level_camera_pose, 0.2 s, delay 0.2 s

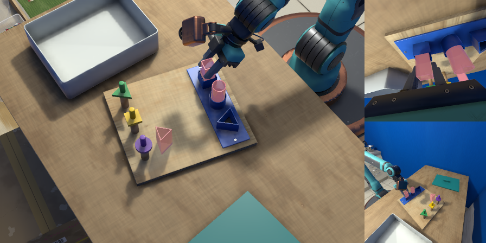R 63 1287 887, -53 83 -20, 35 0 -94, 32. Camera 1373, 0 87 49, 100 0 0
R516822472447583480535500406032

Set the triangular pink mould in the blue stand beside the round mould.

R516821472448583480535500406056
